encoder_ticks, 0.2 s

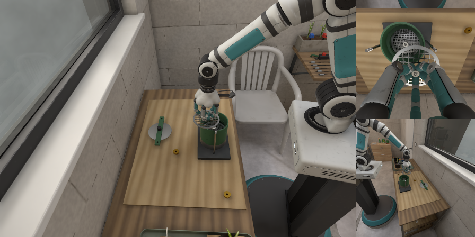R joints -2 14 118 1 48 -46, 513 18 236, 1 1 -100, 67 74 1, 12, tips 0 -14 146, 13 -4 147, 8 11 146, -8 11 146, -13 -4 147. Torso joints 728. Base. Camera 411 694 903, 23 -67 -70, -96 -27 -6
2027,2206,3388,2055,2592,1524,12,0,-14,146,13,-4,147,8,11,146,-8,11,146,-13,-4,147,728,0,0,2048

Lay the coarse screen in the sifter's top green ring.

2074,2169,3434,2051,2587,1479,0,0,1,136,-10,2,131,-4,-9,131,5,-6,132,10,4,131,728,0,0,2048
